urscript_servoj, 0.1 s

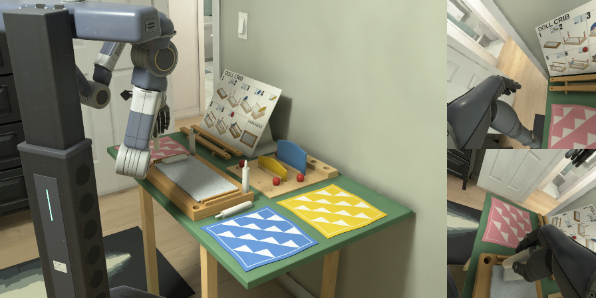R joints 27 -17 -50 129 -5 -80 -14, 330 -45 174, 1 0 -100, 86 50 1, 14, tips 15 31 124, 22 60 125, 4 60 125, -13 54 121, -28 56 109. L joints -9 49 -5 91 -5 -103 11, 582 112 336, 2 1 -100, -100 -1 -2, 96, tips 15 12 123, 21 -106 124, 4 -106 125, -13 -107 122, -28 -104 102. Torso joints 632. Base. Camera -1029 -873 783, 85 35 -40, 38 -93 0
servoj([0.4688, -0.2989, -0.8693, 2.2436, -0.0931, -1.3966, -0.2390]) # right
rq_move(218) # right
set_thumb([0.015, 0.031, 0.124]) # right
set_index([0.022, 0.060, 0.125]) # right
set_middle([0.004, 0.060, 0.125]) # right
set_ring([-0.013, 0.054, 0.121]) # right
set_little([-0.028, 0.056, 0.109]) # right
servoj([-0.1604, 0.8575, -0.0846, 1.5838, -0.0936, -1.7896, 0.1922]) # left
rq_move(0) # left
set_thumb([0.015, 0.012, 0.123]) # left
set_index([0.021, -0.106, 0.124]) # left
set_middle([0.004, -0.106, 0.125]) # left
set_ring([-0.013, -0.107, 0.122]) # left
set_little([-0.028, -0.104, 0.102]) # left
set_torso([0.632])
set_base([0.000, 0.000, 0.0000])

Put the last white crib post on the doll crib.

servoj([0.4121, -0.3711, -0.8704, 2.1824, -0.1426, -1.2837, -0.2476]) # right
rq_move(254) # right
set_thumb([0.016, 0.046, 0.120]) # right
set_index([0.020, 0.052, 0.122]) # right
set_middle([0.004, 0.054, 0.123]) # right
set_base([0.000, 0.000, -0.0001])
